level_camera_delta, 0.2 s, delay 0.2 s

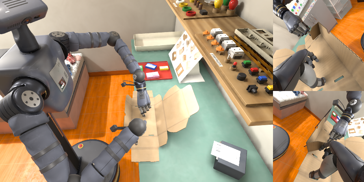R -34 761 488, 1 100 -5, -1 5 100, 53, tips 15 0 125, 15 94 125, 6 43 74, -10 40 66, -22 39 60. L 12 797 680, 19 98 0, 0 0 100, 38, tips 13 -11 124, 14 -83 125, 6 -44 73, -10 -41 65, -22 -39 59. Base. Camera 1664, -3 68 74, 100 4 0

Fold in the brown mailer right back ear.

R533493428514503497493t500505500i500494500m500500500r500500500l501500500 L497516503500501502498t502498501i502501501m500500500r500500500l500500500 B500500500
